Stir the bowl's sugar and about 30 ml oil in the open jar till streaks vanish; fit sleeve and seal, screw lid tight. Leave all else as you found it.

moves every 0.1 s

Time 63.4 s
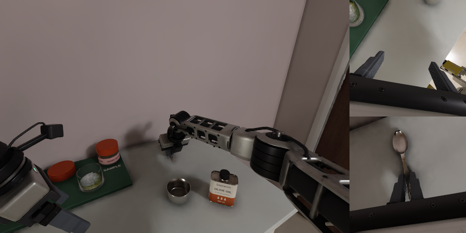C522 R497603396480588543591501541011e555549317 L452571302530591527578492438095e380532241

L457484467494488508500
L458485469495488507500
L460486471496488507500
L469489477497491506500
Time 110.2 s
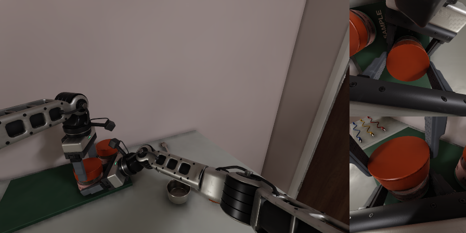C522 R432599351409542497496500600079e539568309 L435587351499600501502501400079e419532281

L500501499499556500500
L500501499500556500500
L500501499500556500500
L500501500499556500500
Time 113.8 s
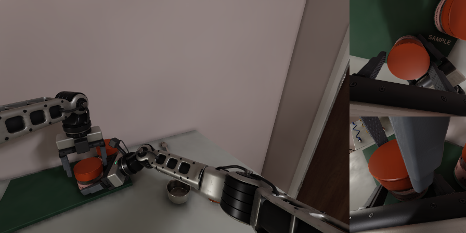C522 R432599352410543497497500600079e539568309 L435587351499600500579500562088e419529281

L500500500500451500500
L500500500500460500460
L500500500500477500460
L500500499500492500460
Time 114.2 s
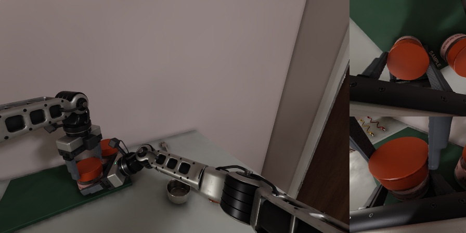C522 R432599352410542497496500600079e539568309 L435587352499600500532500595079e419529281

L500500499500499500490
L500500499500503500490
L500500499500517500490
L500500499499533500500
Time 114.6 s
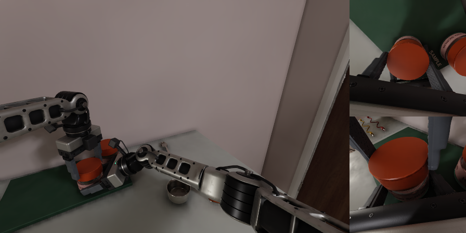C522 R432599352410542497497500600079e539568309 L435587351499600501540500591079e419529281

L500500499499546500500
L500500499499554500500
L500500499499557500500
L500500499499557500500
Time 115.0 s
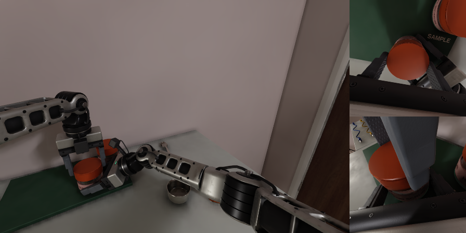C522 R432599352409542497497501600079e539568309 L435587351499600501592500539079e419530281

L500500499499557500500
R500499500501500500500 L500500499499557500500
L500500499499557500500
L500500499499557500500
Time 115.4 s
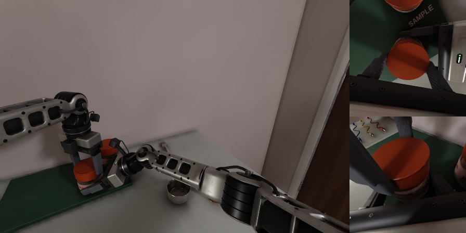C522 R433599352409542497497501600079e539568309 L434587351500600501589501455079e418531281

L501500499499557500500
L501500499499557501500
L501500499499557501500
L500500499499557500500
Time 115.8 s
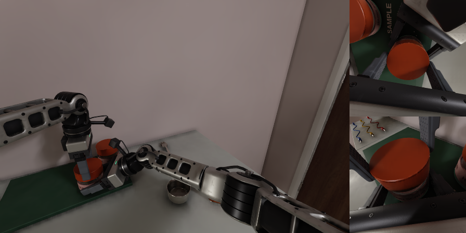C522 R433599352409542497497500600079e539568309 L435587352499600501525501403079e418531281

L500500499499557500500
L500500499499557500500
L501500499499557501500
L501500499499555501500
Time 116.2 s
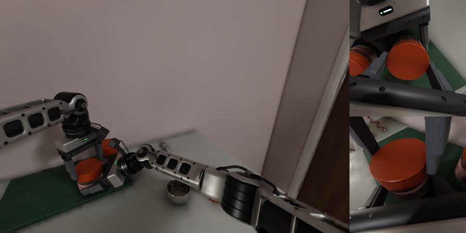C522 R432599351409542497496500600079e539568309 L435587352500600501443501418079e418532281

R500500501 L500500499499550500500
L500501499499542500500
L501500499499525500500
L501500498499512501500
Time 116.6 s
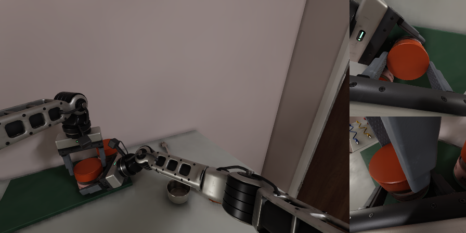C522 R432599352409542501501500600080e540568309 L435587352500600501409501459079e419533281

hold
hold
hold
hold
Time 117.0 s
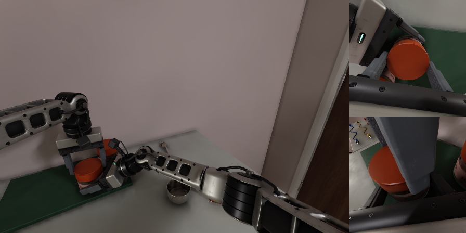C522 R432599352409542500500500600079e540568309 L435587352500600501408500461079e418533281

R502500499500496500517 L499501498499504500510
L499501498499504500509
hold
hold
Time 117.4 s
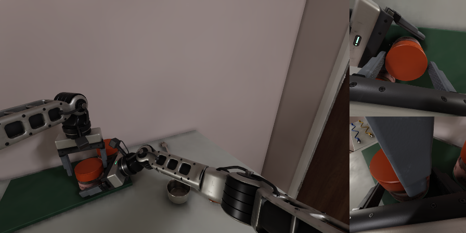C522 R432599352409542498498500600096e539568309 L435587351500600501407500463088e418533281

R502499499 L500498500
R506497500 L500492500
R512494500 L500484498
R521490500 L501473495
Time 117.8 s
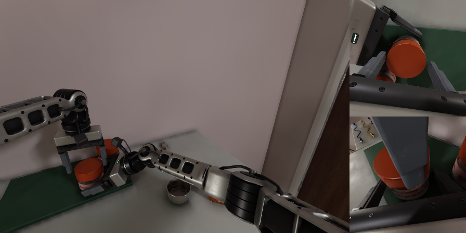C522 R435598352409542497497500600096e542568310 L435584351500600500407500464088e418531281

R528486500 L501466490
R530482497 L502463479e482475487
R529478491 L502465473e477477482
R527473484 L502474476
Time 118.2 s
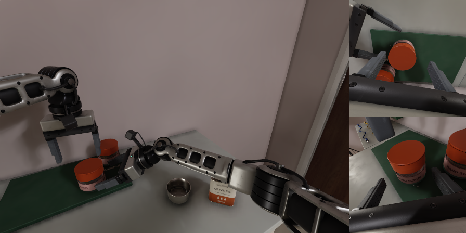C522 R448590350409542497497499600096e558566312 L435569343500600501407500464088e411522275

R523472482 L502484484499500500500
R516479486 L502493492
R510487491
R504494496
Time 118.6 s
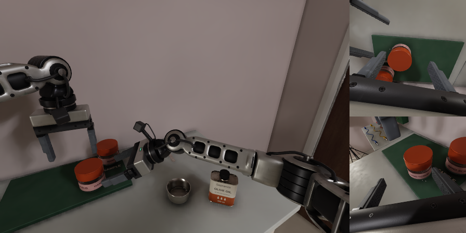C522 R455581344409542497497499600096e570561313 L436564339500600500407500464088e408520273

R501498498
hold
hold
hold
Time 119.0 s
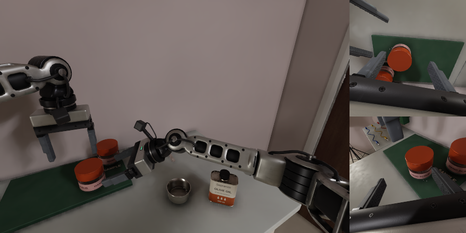C522 R456580343409542497497500600096e570561313 L436564339500600500407500464088e408520273

hold
hold
hold
hold
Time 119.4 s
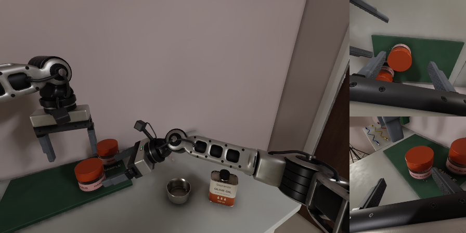C522 R456580343409542497497500600096e570561313 L436564339500600500407500464088e408520273

hold
hold
hold
hold
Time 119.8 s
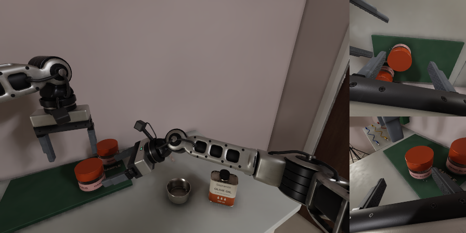C522 R456580343409542497497500600096e570561313 L436564339500600500407500464088e408520273

hold
hold
hold
hold
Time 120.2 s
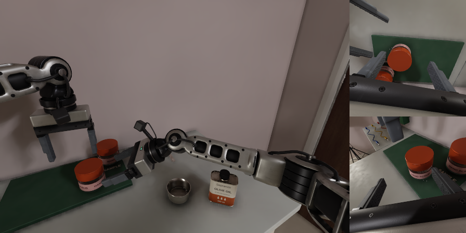C522 R456580343409542497497500600096e570561313 L436564339500600500407500464088e408520273

done
